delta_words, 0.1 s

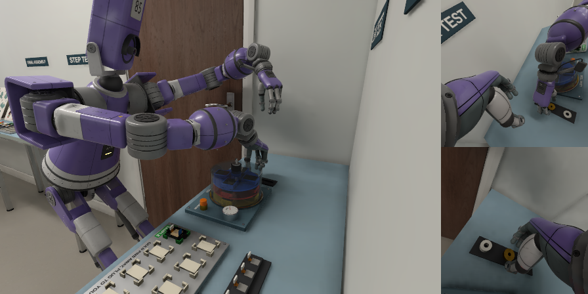R 118 352 796, 0 100 0, 69 0 72, 41, tips 15 18 124, 24 75 125, 6 74 126, -10 40 66. L 169 140 858, 0 100 0, -36 0 93, 48, tips 15 -15 124, 24 -78 125, 6 -78 125, -10 -40 66. Base. Camera 1193, -1 31 95, 100 2 0

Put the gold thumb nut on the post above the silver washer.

R right 1 down 16 near 1 tipaway 0 close 8t500504500i500495500m500495500r500500500 L right 0 open 1t500500500i500500500m500500500r500500499 B500500500
